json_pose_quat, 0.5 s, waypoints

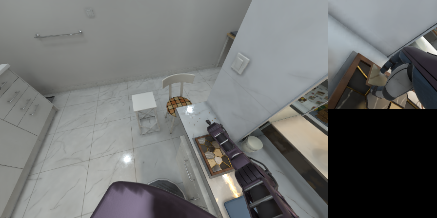R 547 -188 58, 0 -1 -100, 51 -86 1, 17, tips 13 19 104, 13 59 105, 6 38 54, -8 35 49, -18 34 44. Base. Camera 121 30 767, 56 25 -79, 41 -91 0
{"arm": {"position": [0.547, -0.188, 0.058], "rotation": [0.007, 0.965, 0.262, 0.000], "gripper": 0.017, "thumb": [0.013, 0.019, 0.104], "index": [0.013, 0.059, 0.105], "middle": [0.006, 0.038, 0.054], "ring": [-0.008, 0.035, 0.049], "little": [-0.018, 0.034, 0.044]}, "base": [0.000, 0.000, 0.000]}

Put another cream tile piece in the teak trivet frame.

{"arm": {"position": [0.558, -0.167, 0.052], "rotation": [0.008, 0.973, 0.231, 0.003], "gripper": 0.002, "thumb": [0.014, 0.028, 0.103], "index": [0.014, 0.051, 0.104], "middle": [0.006, 0.037, 0.055]}, "base": [0.000, 0.000, 0.001]}
